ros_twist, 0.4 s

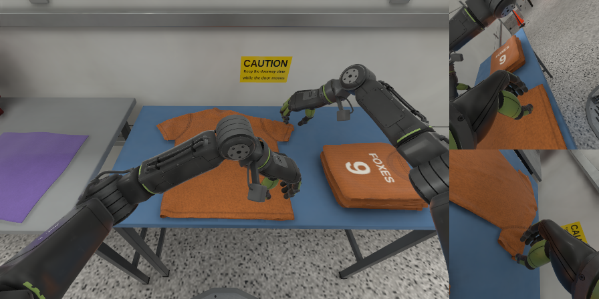R 649 -240 826, 26 -2 -97, 28 96 5, 30, tips 15 25 124, 21 69 125, 4 69 125, -12 70 122, -28 72 109. L 362 -132 829, 1 -3 -100, -12 99 -3, 30, tips 15 -24 125, 21 -69 126, 4 -69 125, -13 -70 122, -28 -72 110. Base. Head 0 47. Camera 103 -2 1270, 68 0 -73, 0 -100 0

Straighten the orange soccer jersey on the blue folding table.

right_twist: {linear: {x: 0.009, y: -0.002, z: -0.050}, angular: {x: 0.01, y: -0.02, z: 0.00}}
right_gripper: {position: 0.030}
right_thumb: {thumb_x: 0.000, thumb_y: 0.000, thumb_z: 0.000}
right_index: {index_x: 0.000, index_y: 0.000, index_z: 0.000}
right_middle: {middle_x: 0.000, middle_y: 0.000, middle_z: 0.000}
right_ring: {ring_x: 0.000, ring_y: 0.000, ring_z: 0.000}
right_little: {little_x: 0.000, little_y: 0.000, little_z: 0.000}
left_twist: {linear: {x: -0.036, y: -0.071, z: -0.049}, angular: {x: -0.02, y: 0.01, z: -0.15}}
left_gripper: {position: 0.030}
left_thumb: {thumb_x: 0.000, thumb_y: 0.000, thumb_z: 0.000}
left_index: {index_x: 0.000, index_y: 0.000, index_z: 0.000}
left_middle: {middle_x: 0.000, middle_y: 0.000, middle_z: 0.000}
left_ring: {ring_x: 0.000, ring_y: 0.000, ring_z: 0.000}
left_little: {little_x: 0.000, little_y: 0.000, little_z: 0.000}
cmd_vel: {linear: {x: 0.000, y: 0.000}, angular: {z: 0.000}}
head: {pan: 0.00, tilt: 0.00}
